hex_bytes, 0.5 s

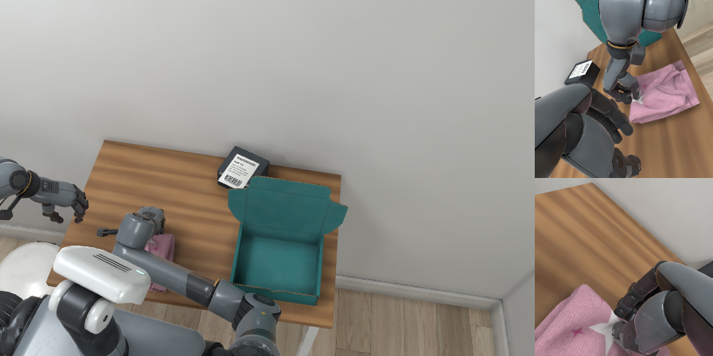R -230 1292 732, 0 100 -3, 12 3 99, 0, tips 17 40 122, 24 56 125, 6 58 124, -13 53 121. L -413 1172 703, 0 100 -1, -97 0 -24, 25, tips 17 -26 124, 25 -67 125, 6 -68 125, -14 -68 121. Base. Camera 1323, 6 81 59, 100 -8 0

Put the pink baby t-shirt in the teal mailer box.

7FE74769B8EA7FE801FFF7FF8147FA8008008008008008008037EE802800800800800800800BC8800800800800800800800800800800800800800800800
